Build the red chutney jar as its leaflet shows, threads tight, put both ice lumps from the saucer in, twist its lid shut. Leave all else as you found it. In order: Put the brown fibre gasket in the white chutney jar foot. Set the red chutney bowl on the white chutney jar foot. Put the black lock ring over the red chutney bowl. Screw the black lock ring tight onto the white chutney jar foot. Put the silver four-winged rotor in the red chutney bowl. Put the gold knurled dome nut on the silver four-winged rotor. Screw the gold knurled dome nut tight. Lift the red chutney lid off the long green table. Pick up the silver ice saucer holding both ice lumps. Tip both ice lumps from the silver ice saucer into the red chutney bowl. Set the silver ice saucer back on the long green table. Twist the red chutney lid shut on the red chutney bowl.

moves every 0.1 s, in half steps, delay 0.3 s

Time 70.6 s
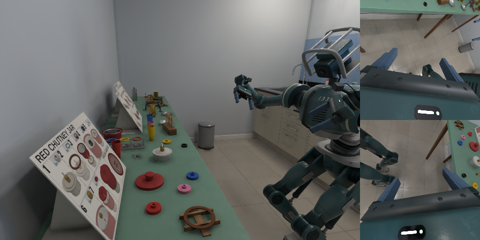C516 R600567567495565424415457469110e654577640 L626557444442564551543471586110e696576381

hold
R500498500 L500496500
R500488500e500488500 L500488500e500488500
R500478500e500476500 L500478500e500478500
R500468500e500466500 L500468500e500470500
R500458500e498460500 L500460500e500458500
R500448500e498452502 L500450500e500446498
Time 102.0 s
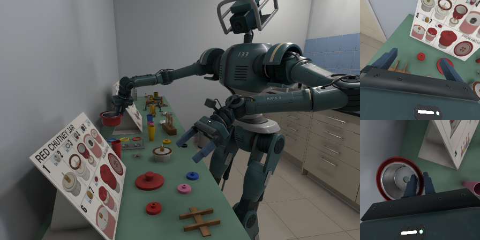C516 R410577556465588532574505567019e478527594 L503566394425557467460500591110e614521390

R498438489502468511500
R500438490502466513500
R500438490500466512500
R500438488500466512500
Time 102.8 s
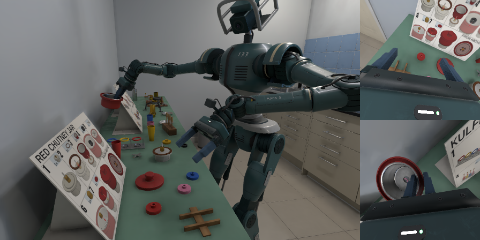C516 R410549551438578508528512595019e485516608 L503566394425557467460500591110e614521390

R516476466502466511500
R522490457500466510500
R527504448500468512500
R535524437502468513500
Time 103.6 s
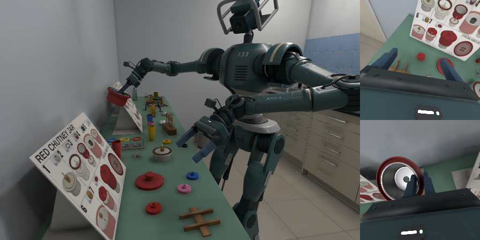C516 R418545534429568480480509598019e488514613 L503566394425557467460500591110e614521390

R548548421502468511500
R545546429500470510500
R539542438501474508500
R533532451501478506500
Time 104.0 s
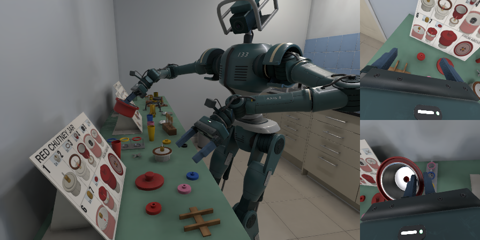C516 R428556518431563464457505590019e486519610 L503566394425557467460500591110e614522390

R525522464499484506500
R519518471499488504500
R514516476500490502500
R509508485
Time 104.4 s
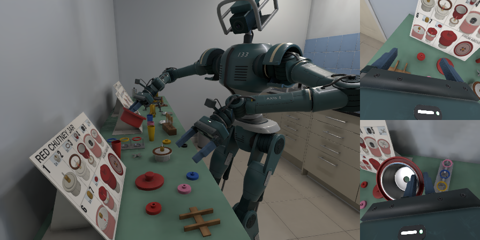C516 R436564505435559452441501580019e484524605 L503566394425557467460500591110e614521390

hold
hold
hold
hold
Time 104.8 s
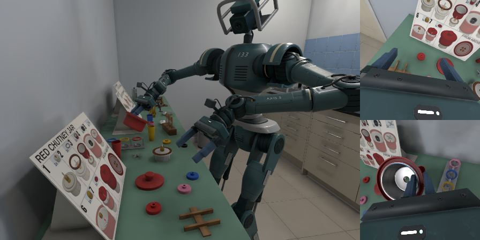C516 R439567501437558448436500577019e484527603 L503566394425557467460500591110e614521390

B499504500
B497511500
B494518499
B493524499
B492529499
B491532499
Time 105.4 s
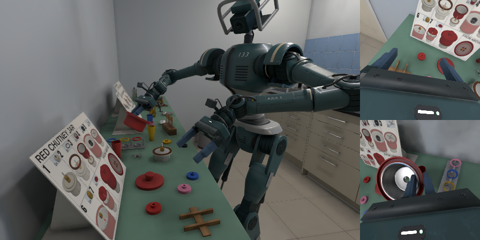C516 R441567499437558448436500577019e487527600 L505566392425558467460500591110e617522387

B490533499
B490532499
B491530499
B492527499
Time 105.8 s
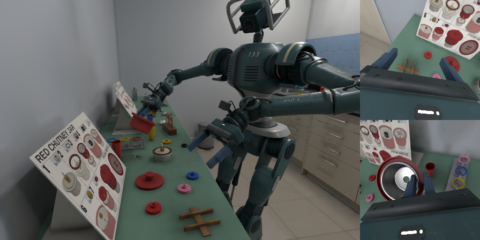C516 R449567492437558448437500577019e494527594 L513567385425558467460500592110e625521380

B494521499
B496514499
B498507499
hold
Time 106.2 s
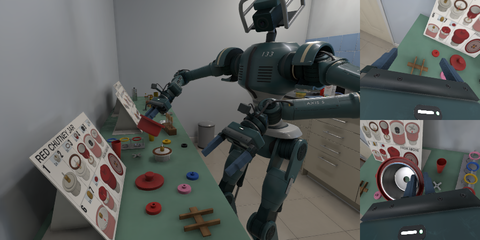C516 R460566482437558449437500577019e507527583 L524566375425557468460500592110e636521370

hold
hold
hold
R518506503505502493500
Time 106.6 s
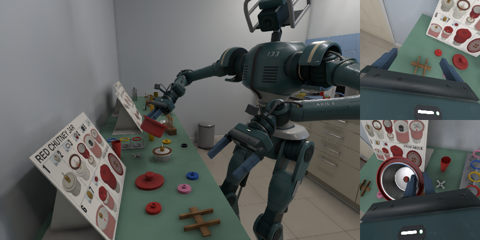C516 R462567481437558449437500578019e508527582 L526566373425557468460500592110e637521368

R536512504511504486500
R548518504514504478500
R556520506517504474500
R559522508519506473500
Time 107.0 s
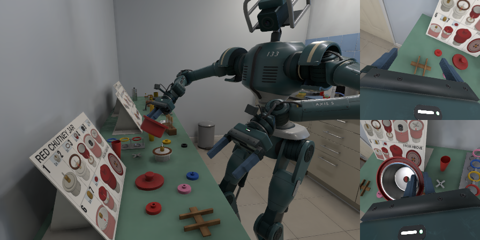C516 R465568481438562451438500578019e508527582 L526566373425557468460500592110e637521368

R561522509519506473500
R557520508517506474500
R552516507516504478500
R540512505513504482500
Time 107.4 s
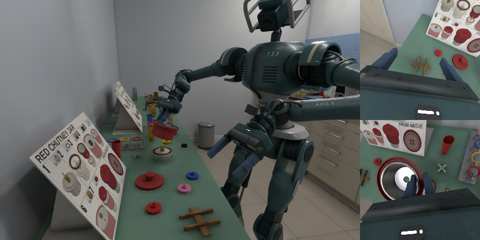C516 R477572483450578462441501581019e505527577 L526566373425557468460500592110e637521368

R530510505508502487500
R524508504506502489500
R520506503506502491500
R510502500
